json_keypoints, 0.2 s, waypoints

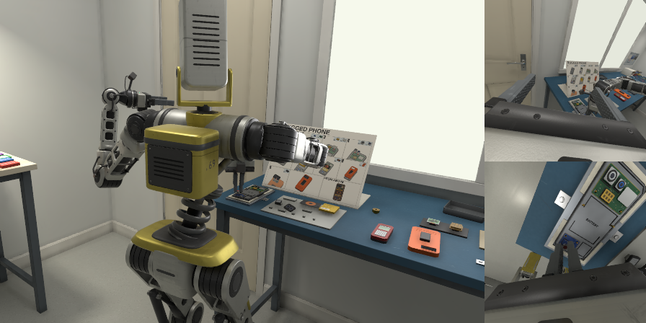R 357 37 43, 0 0 -100, 60 -80 -1, 11. L 318 342 361, 77 -64 -7, -64 -77 -1, 110. Base. Camera -806 -523 500, 87 41 -26, 44 -90 4
{"right": {"points": [357.1, 36.7, 163.2, 347.5, 49.4, 43.3, 365.7, 24.9, 43.2]}, "left": {"points": [225.8, 418.3, 369.8, 276.2, 291.8, 360.7, 359.4, 391.7, 362.2]}, "base": [0.0, 0.0, 0.000]}

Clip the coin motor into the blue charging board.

{"right": {"points": [357.0, 36.7, 159.1, 350.6, 45.2, 39.1, 362.5, 29.1, 39.0]}, "base": [-0.1, 0.0, 0.000]}
